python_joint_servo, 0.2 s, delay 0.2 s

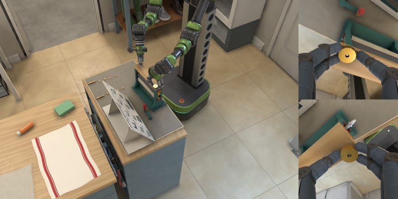R joints -30 35 78 12 -74 162, 631 121 1107, 1 0 -100, -66 -75 0, 24, tips 0 -21 144, 12 20 146, -12 20 146. L joints 17 46 58 41 -106 92, 705 340 1107, 0 0 -100, 15 -99 0, 25, tips 0 22 144, 12 -19 146, -12 -21 146. Torso joints 780. Base. Camera 1569 1249 2571, -41 -46 -79, -73 68 -2
right.servo_j([-0.524, 0.606, 1.359, 0.213, -1.293, 2.825])
right.gripper.move(0.024)
right.move_thumb(0.000, -0.021, 0.144)
right.move_index(0.012, 0.020, 0.146)
right.move_middle(-0.012, 0.020, 0.146)
left.servo_j([0.300, 0.804, 1.005, 0.723, -1.844, 1.613])
left.gripper.move(0.025)
left.move_thumb(0.000, 0.022, 0.144)
left.move_index(0.012, -0.019, 0.146)
left.move_middle(-0.012, -0.021, 0.146)
torso.move(0.780)
base.move(0.000, 0.000, 0.000)

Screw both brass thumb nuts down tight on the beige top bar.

right.servo_j([-0.466, 0.685, 1.217, 0.578, -1.497, 2.210])
right.gripper.move(0.023)
right.move_index(0.012, 0.019, 0.146)
left.servo_j([0.287, 0.669, 1.251, 0.603, -1.547, 2.164])
left.gripper.move(0.024)
left.move_index(0.012, -0.017, 0.145)
